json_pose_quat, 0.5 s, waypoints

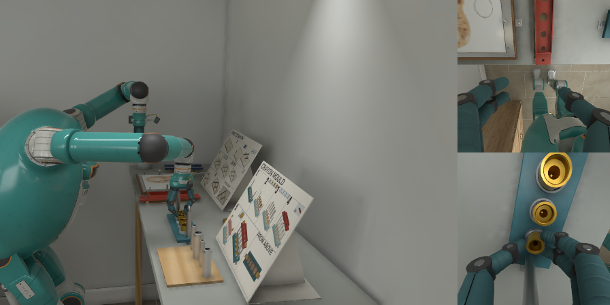R 484 -116 856, -4 -5 -100, -94 -33 6, 17, tips 0 -18 145, 12 17 146, -12 15 146. L 343 160 1038, 0 -1 -100, 0 -100 1, 70, tips 0 44 146, 12 -43 147, -12 -43 147. Camera 304 -1698 1392, 21 96 -19, 98 -21 4
{"right": {"position": [0.484, -0.116, 0.856], "rotation": [0.034, 0.816, -0.578, -0.002], "gripper": 0.017, "thumb": [0.000, -0.018, 0.145], "index": [0.012, 0.017, 0.146], "middle": [-0.012, 0.015, 0.146]}, "left": {"position": [0.343, 0.160, 1.038], "rotation": [0.003, 1.000, 0.000, -0.002], "gripper": 0.070, "thumb": [0.000, 0.044, 0.146], "index": [0.012, -0.043, 0.147], "middle": [-0.012, -0.043, 0.147]}}

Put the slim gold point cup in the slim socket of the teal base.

{"right": {"position": [0.485, -0.121, 0.884], "rotation": [0.034, 0.820, -0.571, -0.002], "gripper": 0.030, "thumb": [0.000, -0.024, 0.146], "index": [0.012, 0.023, 0.146], "middle": [-0.012, 0.023, 0.147]}, "left": {"position": [0.343, 0.160, 1.039]}}
